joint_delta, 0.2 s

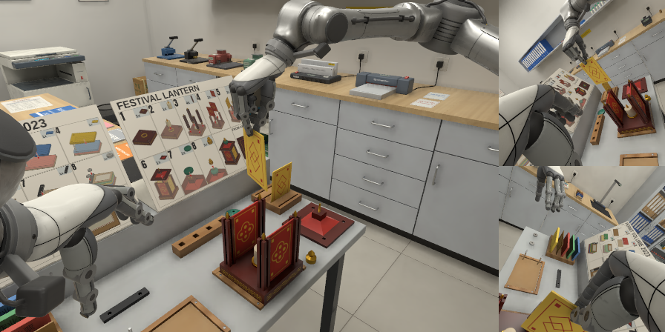R joints 99 54 -75 106 104 -51 6, 633 -4 346, 1 4 -100, 37 93 4, 0, tips 18 44 134, 18 57 135, 7 48 68, -11 47 60. L joints 44 106 -38 119 146 -41 -48, 522 352 304, 17 -29 -94, -48 81 -34, 104, tips 9 10 133, 25 -112 135, 6 -113 135, -11 -113 131. Torso joints 704. Base. Camera 187 463 584, 63 -64 -45, -72 -69 -2

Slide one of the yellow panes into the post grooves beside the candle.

R503463530475561477409500t503530485i506470483m500499500r500499500 L501500501500501499501500t500500500m500500500r500500500 T499 B500500500
